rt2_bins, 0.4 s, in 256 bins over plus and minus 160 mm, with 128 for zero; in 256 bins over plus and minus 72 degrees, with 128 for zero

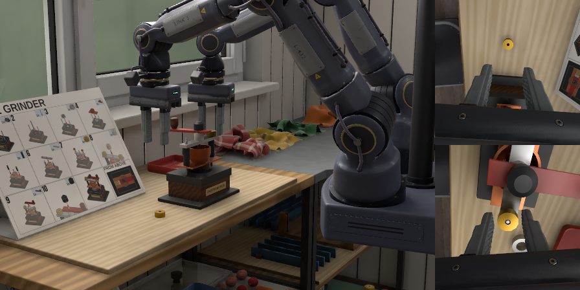R 492 -7 176, 0 0 -100, 100 10 0, 33. L 520 236 199, 0 0 -100, 99 -17 0, 36. Base. Camera -208 1578 520, 39 -90 -22, -92 -40 0

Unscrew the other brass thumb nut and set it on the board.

0 128 128 128 128 128 43 178 128 128 128 128 128 128 171 128 128 128
